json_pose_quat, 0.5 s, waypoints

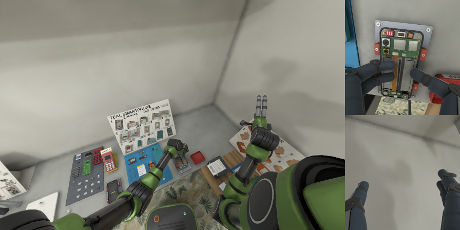R 501 -539 1274, 87 -46 19, -3 34 94, 126, tips 0 -75 146, 12 74 147, -12 74 147. L 493 -126 795, -2 7 -100, 31 -95 -8, 24, tips 0 21 130, 12 -20 131, -12 -20 131. Base. Camera 112 -13 1707, 67 -9 -73, -13 -99 0
{"right": {"position": [0.501, -0.539, 1.274], "rotation": [0.713, 0.490, 0.403, 0.298], "gripper": 0.126, "thumb": [0.000, -0.075, 0.146], "index": [0.012, 0.074, 0.147], "middle": [-0.012, 0.074, 0.147]}, "left": {"position": [0.493, -0.126, 0.795], "rotation": [0.038, -0.987, -0.155, 0.006], "gripper": 0.024, "thumb": [0.000, 0.021, 0.130], "index": [0.012, -0.020, 0.131], "middle": [-0.012, -0.020, 0.131]}, "base": [0.000, 0.000, 0.000]}

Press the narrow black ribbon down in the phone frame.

{"right": {"position": [0.501, -0.539, 1.273]}, "left": {"position": [0.519, -0.118, 0.784], "rotation": [0.076, -0.985, -0.155, 0.012], "thumb": [0.000, 0.022, 0.130]}}
